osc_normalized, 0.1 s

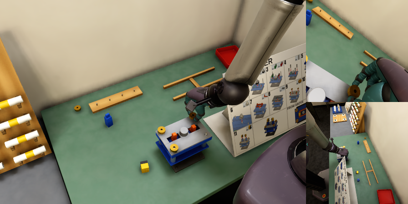R 426 -33 128, 0 1 -100, 98 -21 0, 8, tips 16 31 123, 19 63 125, 7 44 66, -9 40 59, -21 39 53. Camera 64 433 807, 53 -43 -73, -63 -78 0

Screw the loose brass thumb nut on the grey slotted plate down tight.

[0.003, -0.002, -0.002, -0.005, 0.001, -0.296, 1.00, -0.002, -0.010, 0.007, -0.003, 0.009, 0.007, 0.000, 0.000, 0.000, 0.000, 0.000, 0.000, -0.002, 0.005, -0.007]
